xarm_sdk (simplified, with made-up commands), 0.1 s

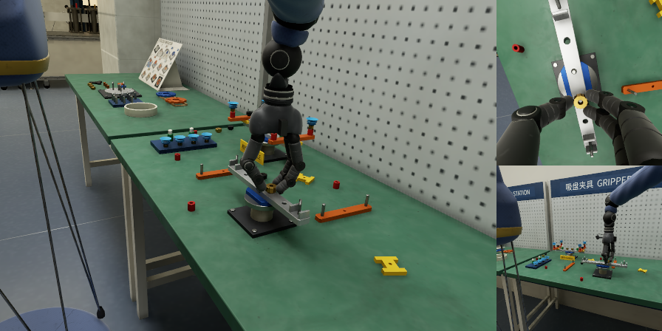R 564 -438 110, 1 0 -100, 97 -24 1, 18, tips 0 -21 177, 15 20 178, -15 18 177. Base. Camera 152 -1046 446, 46 80 -38, 88 -48 6
arm.set_servo_cartesian([564.3, -438.1, 110.2, 179.6, 0.1, 76.2])
arm.set_gripper_position(99)
arm.move_thumb(0.0, -21.3, 177.1)
arm.move_index(15.2, 20.0, 178.1)
arm.move_middle(-15.2, 18.1, 177.3)
base.move(0.0, 0.0, 0.0)

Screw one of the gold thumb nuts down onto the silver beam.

arm.set_servo_cartesian([564.1, -439.3, 113.8, 180.0, 0.4, 99.1])
arm.set_gripper_position(144)
arm.move_thumb(0.0, -25.3, 176.0)
arm.move_index(15.2, 22.9, 177.8)
arm.move_middle(-15.2, 23.6, 177.2)
